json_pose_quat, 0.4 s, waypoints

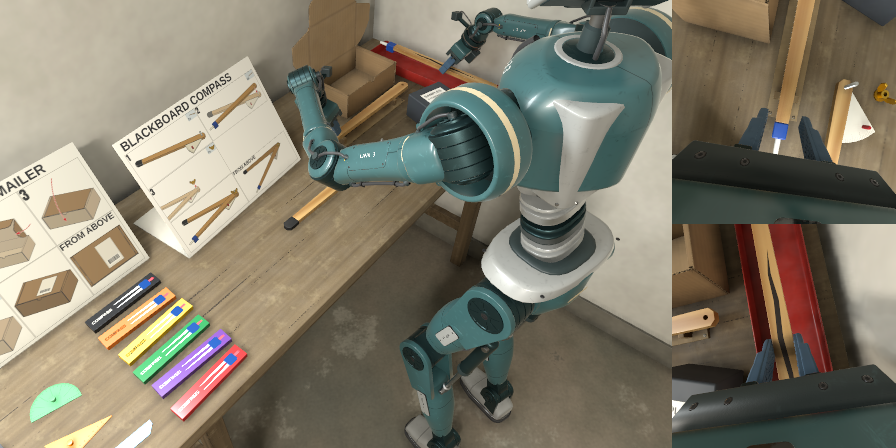R 640 -388 67, 48 13 -87, 25 -97 -1, 27. L 599 90 79, 11 -44 -89, -97 -24 0, 44. Base. Camera -357 776 976, 54 -40 -74, -59 -80 0
{"right": {"position": [0.640, -0.388, 0.067], "rotation": [0.036, -0.959, -0.120, -0.252], "gripper": 0.027}, "left": {"position": [0.599, 0.090, 0.079], "rotation": [0.141, 0.765, -0.602, 0.182], "gripper": 0.044}, "base": [0.000, 0.000, 0.000]}

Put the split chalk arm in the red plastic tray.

{"right": {"position": [0.640, -0.387, 0.023], "rotation": [0.035, -0.959, -0.120, -0.253], "gripper": 0.000}, "left": {"position": [0.600, 0.075, 0.051]}}
